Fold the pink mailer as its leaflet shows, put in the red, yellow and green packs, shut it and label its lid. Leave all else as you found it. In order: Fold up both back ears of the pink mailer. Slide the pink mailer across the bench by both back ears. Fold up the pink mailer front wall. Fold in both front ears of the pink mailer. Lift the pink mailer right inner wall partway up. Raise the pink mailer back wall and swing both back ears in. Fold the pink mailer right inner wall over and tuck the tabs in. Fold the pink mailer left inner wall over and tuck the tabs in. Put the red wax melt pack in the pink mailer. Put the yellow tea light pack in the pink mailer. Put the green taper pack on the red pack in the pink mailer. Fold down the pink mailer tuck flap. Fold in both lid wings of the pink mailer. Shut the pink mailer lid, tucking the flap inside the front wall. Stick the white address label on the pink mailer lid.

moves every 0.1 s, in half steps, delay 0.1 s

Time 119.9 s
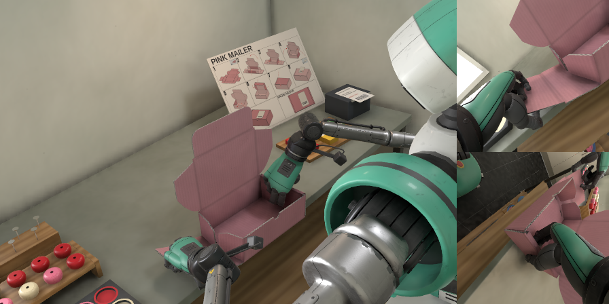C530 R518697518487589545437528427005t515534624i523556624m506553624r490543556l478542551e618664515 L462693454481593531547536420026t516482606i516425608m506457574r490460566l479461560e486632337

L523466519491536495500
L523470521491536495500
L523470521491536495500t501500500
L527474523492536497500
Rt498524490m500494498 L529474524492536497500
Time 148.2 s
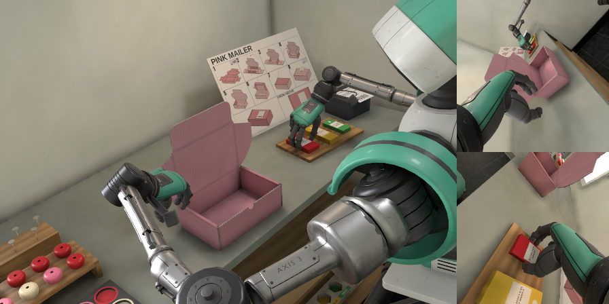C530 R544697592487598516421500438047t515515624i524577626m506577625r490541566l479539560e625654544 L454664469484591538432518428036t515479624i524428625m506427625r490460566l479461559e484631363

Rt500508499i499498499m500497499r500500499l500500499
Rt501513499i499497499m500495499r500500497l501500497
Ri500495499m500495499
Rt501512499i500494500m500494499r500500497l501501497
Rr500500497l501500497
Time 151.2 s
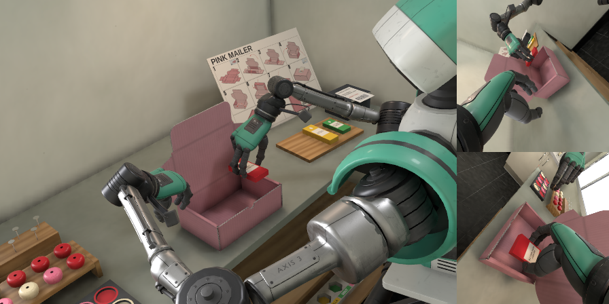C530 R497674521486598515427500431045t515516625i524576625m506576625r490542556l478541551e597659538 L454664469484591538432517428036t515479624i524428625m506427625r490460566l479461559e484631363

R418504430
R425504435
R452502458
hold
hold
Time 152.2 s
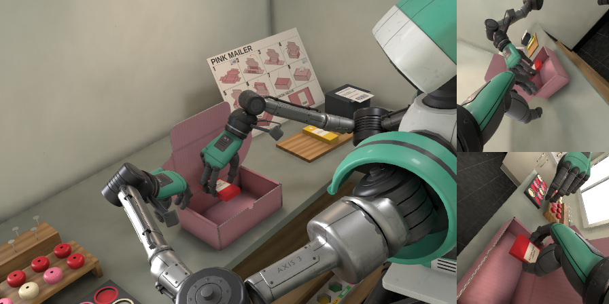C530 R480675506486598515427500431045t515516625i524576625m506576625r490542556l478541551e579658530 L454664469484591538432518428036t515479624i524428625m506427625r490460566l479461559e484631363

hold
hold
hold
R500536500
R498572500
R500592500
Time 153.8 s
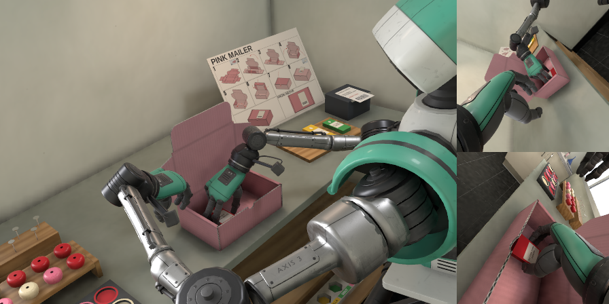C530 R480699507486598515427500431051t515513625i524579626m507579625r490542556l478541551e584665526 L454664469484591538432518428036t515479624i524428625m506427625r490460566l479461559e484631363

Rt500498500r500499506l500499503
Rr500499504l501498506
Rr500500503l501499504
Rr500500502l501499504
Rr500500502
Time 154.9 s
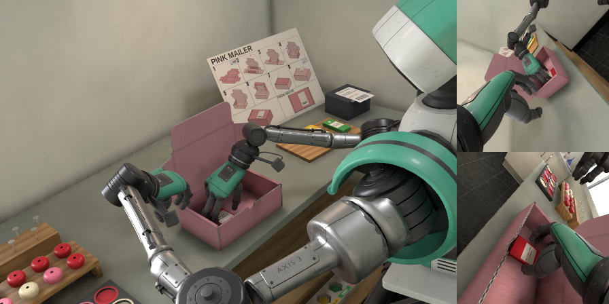C530 R480694507485598515427500431057t515510625i524583626m507583625r490540566l479539559e584665526 L454664469484591538432518428036t515479624i524428625m506427625r490460566l479461559e484631363

R506410503t500497500i500503500m500503500
R513418510
R525430521
R543454539
R559476553
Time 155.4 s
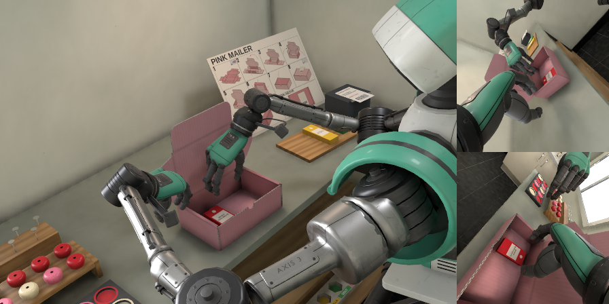C530 R484674510485598515427500431063t515508625i524585626m507586625r490540566l479539559e582659531 L454664469484591538432518428036t515479624i524428625m506427625r490460566l479461559e484631363

R573492565
R580496570
R584500574
R584502574
R584502574
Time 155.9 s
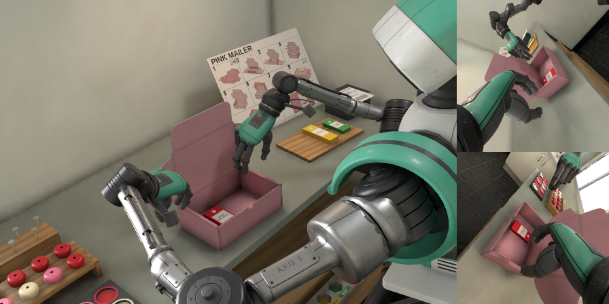C530 R504672527485598515427500431063t515508625i524586626m507586625r490540566l479539559e600658539 L454664469484591538432518428036t515479624i524428625m506427625r490460566l479461559e484631363

R582500574
R580500576
R577500579
R571500584500504498500
R568500588
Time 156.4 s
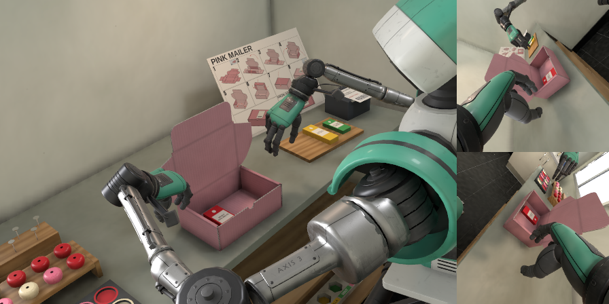C530 R525672547485598515427500431063t515508625i524586626m507586625r490540566l479539559e621654544 L454664469484591538432518428036t515479624i524428625m506427625r490460566l479461559e484631363

R564500590500506498500
R560500593500506498500
R557500593500506500500
R557498595500506500500
R557500595500506498500
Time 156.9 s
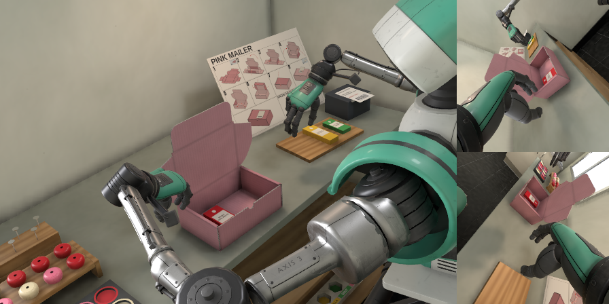C530 R540672572486598515424499435063t515508625i524586626m507586625r490540566l479539559e633648545 L454664469484591538432518428036t515479624i524428625m506427625r490460566l479461559e484631363

R557502595502506498500
R554508590502506500500
R549516580502506500500
R541532567
R533542554
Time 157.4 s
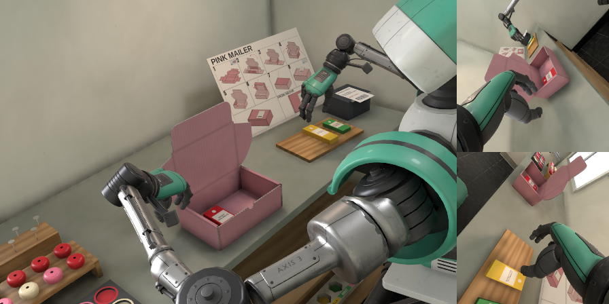C530 R554674595487598516421500439063t515508625i524586626m507586625r490540566l479539559e634645547 L454664469484591538432518428036t515479624i524428625m506427625r490460566l479461559e484631363

R530554545
R525556537
R515540522
hold
R500500500500502500500
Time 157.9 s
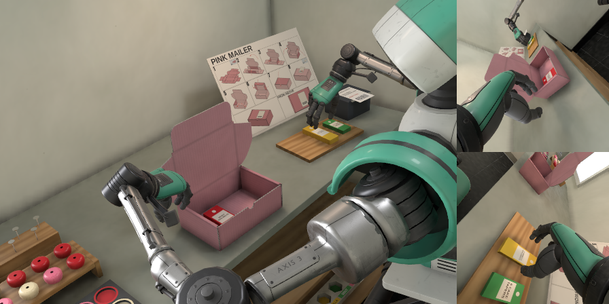C530 R560686605487598516421500439063t515508625i524586626m507586625r490540566l479539559e630646547 L454664469484591538432518428036t515479624i524428625m506427625r490460566l479461559e484631363

hold
hold
R502526502500498500500
R503550506
R501556504500498500500
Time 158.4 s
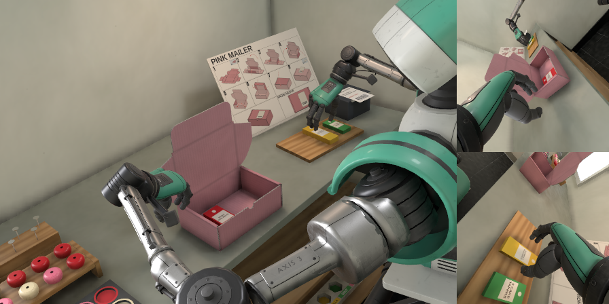C530 R560689605487598516421500439063t515508625i524586626m507586625r490540566l479539559e630647547 L454664469484591538432518428036t515479624i524428625m506427625r490460566l479461559e484631363

R500544502
R502526498
hold
R500498500
Rt500502500i500497500m500497500
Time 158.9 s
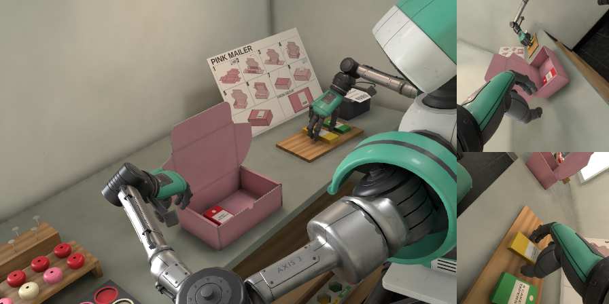C530 R561697605487598516421500439063t515508625i524586626m507586625r490540566l479539559e628649546 L454664469484591538432518428036t515479624i524428625m506427625r490460566l479461559e484631363

Rt500504500i500495500m500495500
R500500500m500495500
Rt500504500i500495500m500495500
Rt500503500i500495500m500495500
Rt500504500i500495500m500495500
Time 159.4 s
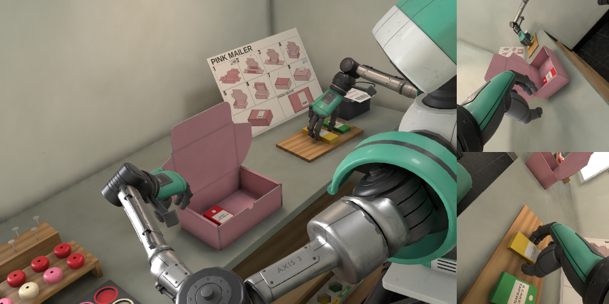C530 R560697605487598516421500439052t515512625i524579626m507579625r490540566l479539559e628649546 L454664469484591538432518428036t515479624i524428625m506427625r490460566l479461559e484631363

Rt500504500i500494500m500495500
Rt500504500i500494500m500495500
Rt500504500i500494500m500495500
Rt500505500i499494500m500495500
Rt500500499i499499500m500494500
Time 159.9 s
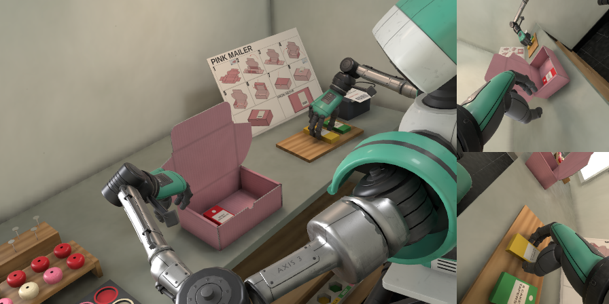C530 R560697605487598516421500439040t515517625i524571626m507572626r490540566l479539559e628649546 L454664469484591538432518428036t515479624i524428625m506427625r490460566l479461559e484631363

Rt500504499i499498499m500499499
Rt500509499i500496499m500498499r500500498l500501499
Rt501514498i500494499m500497498r500500497l501500497
Rm499495498r500500497l501501497
Rt501513498i499492498m499494498r500500497
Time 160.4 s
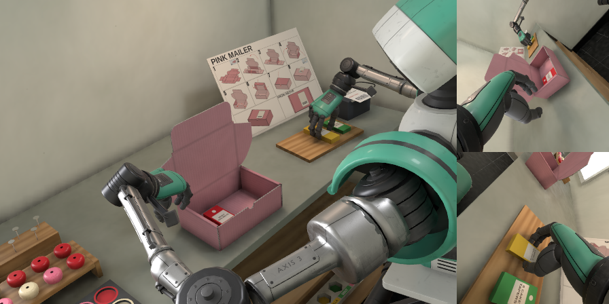C530 R560697605487598516421500439037t515518624i524570626m507571625r490540564l479539558e628649546 L454664469484591538432518428036t515479624i524428625m506427625r490460566l479461559e484631363

Rr500500497l501500498
Rr500500497l500500498
Ri499493499r500500497l500500498
hold
Rr500501497l500501498
hold
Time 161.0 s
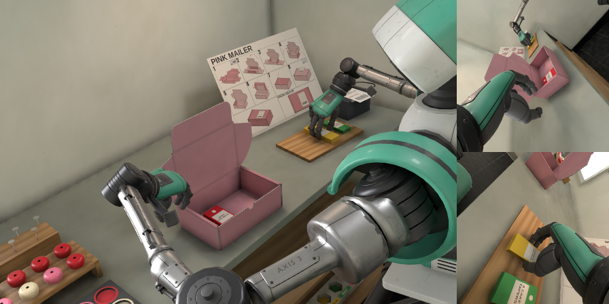C530 R560697605487598516421500439037t515518624i524570626m506570625r490540559l479540554e628649546 L454664469484591538432518428036t515479624i524428625m506427625r490460566l479461559e484631363

R500498500
Rr499501499l500501498
hold
hold
R497466492r500502499
R492432487
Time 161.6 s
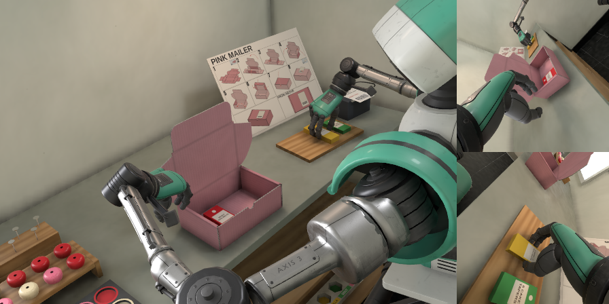C530 R560697605487598516421500439037t515518624i524570626m506570625r490542556l478542551e628649546 L454664469484591538432518428036t515479624i524428625m506427625r490460566l479461559e484631363

R490412485
R488414481
R482424472
R477440461500498500500
R469458446500496500500
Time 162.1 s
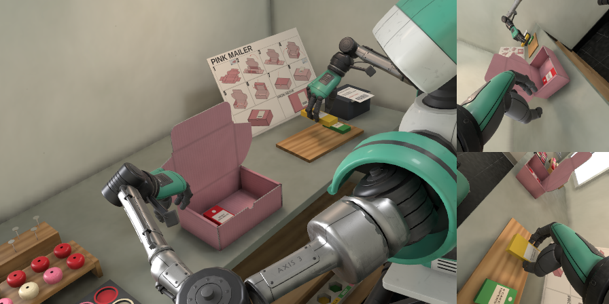C530 R557677600487598517421500439037t515518624i524570626m506570625r490543556l478542551e631645547 L454664469484591538432518428036t515479624i524428625m506427625r490460566l479461559e484631363

R459474433498496500500
R451488418498496500500e509508495
R444496408500496500500
R443500403500494500500
R441500401498494500500
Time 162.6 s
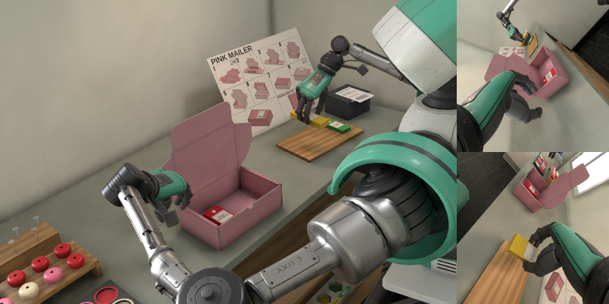C530 R546671582487598516423501436037t515518624i524570626m506570625r490543556l478542551e634646546 L454664469484591538432518428036t515479624i524428625m506427625r490460566l479461559e484631363

R441500401498494502500
R441500403500494502500
R439500405
R436500410498496500500
R432502414498496500500
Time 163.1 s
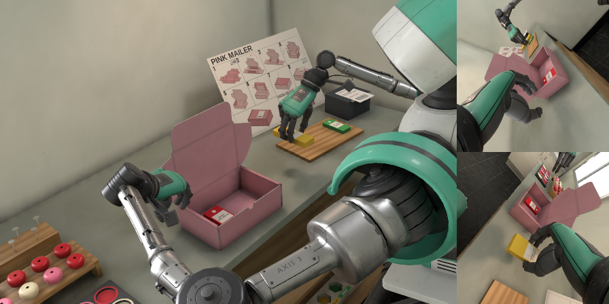C530 R533672558486598516426501433037t515518624i524570626m506570625r490543556l478542551e628652544 L454664469484591538432517428036t515479624i524428625m506427625r490460566l479461559e484631363

R427502417
R423504423
R420504426
R418506430
R418506430
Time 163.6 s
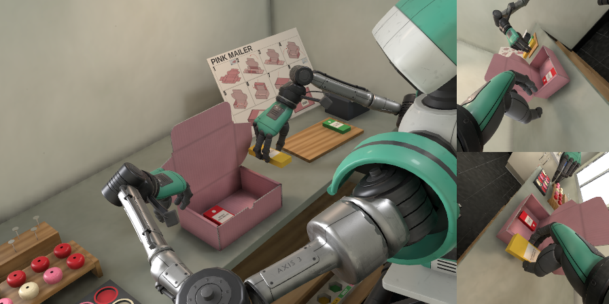C530 R512673535486598515427500431037t515518624i524570626m506570625r490543556l478542551e610657542 L454664469484591538432517428036t515479624i524428625m506427625r490460566l479461559e484631363

R418504430
R423504435
R452502460
R484500486
hold
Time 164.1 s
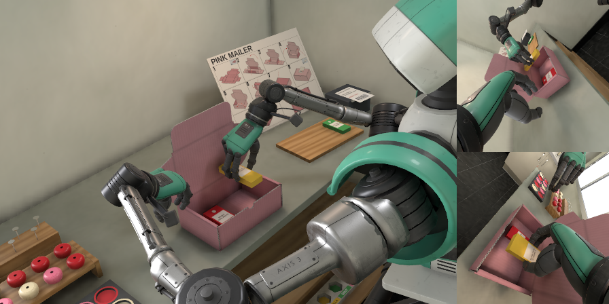C530 R493674518486598515427500431037t515518624i524570626m506570625r490543556l478542551e591659536 L454664469484591538432518428036t515479624i524428625m506427625r490460566l479461559e484631363

R502500502
R502506502
R502536500
R502570500
R504590499
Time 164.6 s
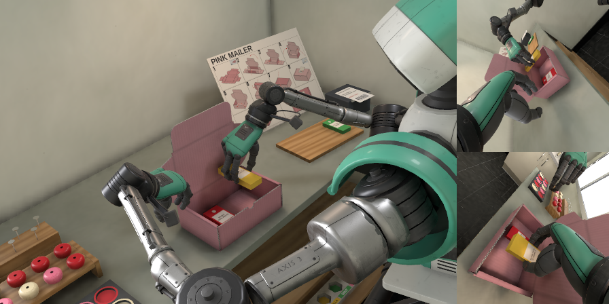C530 R493677519486598515427500432037t515518624i524570626m506570625r490543556l478542551e592660536 L454664469484591538432518428036t515479624i524428625m506427625r490460566l479461559e484631363

R502590502
R502576502
R502554498t500509499i499494499m500496499
R500526498t500503500i500498500m500499500
R500508500t500499500i500501500m500501500
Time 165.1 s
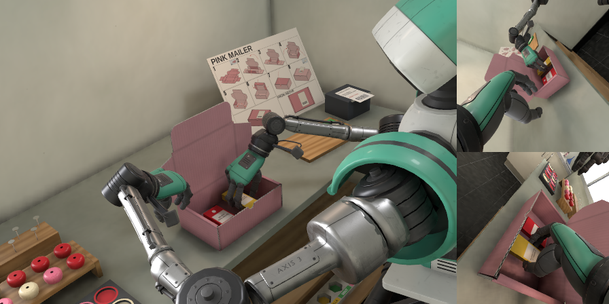C530 R493698519486598515427500431037t515518624i523570626m506570625r490543556l478542551e597666532 L454664469484591538432518428036t515479624i524428625m506427625r490460566l479461559e484631363

Rt500499500i500502500m500501500
Rt500499500i500502500m500502500
Rt500498500i500502500m500502500
Rt500495500i500506500m500506500r500499501l500499501
Rt500497500i500507500r500499502
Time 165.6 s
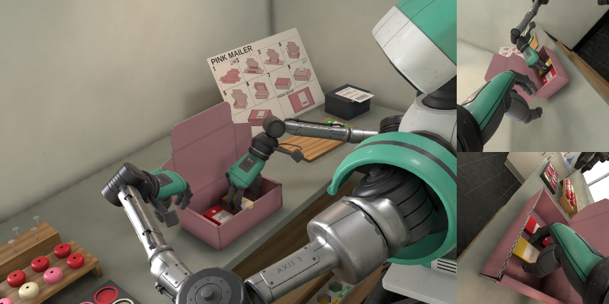C530 R493699519486598515427500431042t515516625i524572626m506573625r490543556l478542551e597666532 L454664469484591538432518428036t515479624i524428625m506427625r490460566l479461559e484631363

Rt500500499m500504500r500498506l500499504
Rt500502500r500499504
Rr500499507l501499506
Ri500500499r500499505l501500503
Rr500499503l500500503
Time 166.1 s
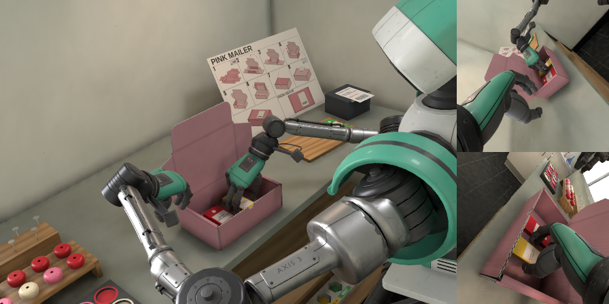C530 R493699519486598515427500431050t515514624i524579626m506578626r490541562l478540555e597666532 L454664469484591538432518428036t515479624i524428625m506427625r490460566l479461559e484631363

Rr500500502l500500502
Rr500500501
R502494500
R502464500l501499501
R504430501
R504410503
